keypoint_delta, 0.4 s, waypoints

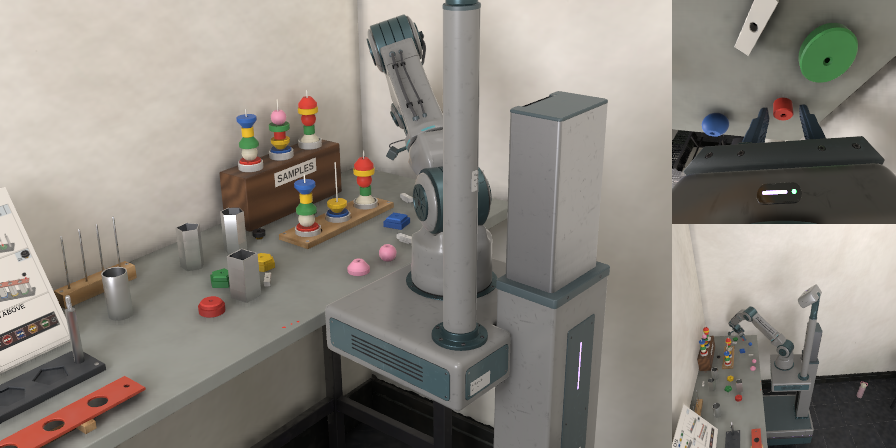R 235 766 1990, 41 90 -12, 30 -1 95, 44. Base. Camera 789, -2 39 92, 100 5 0

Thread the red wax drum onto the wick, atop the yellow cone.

R499500499514500539489500463 B500500500
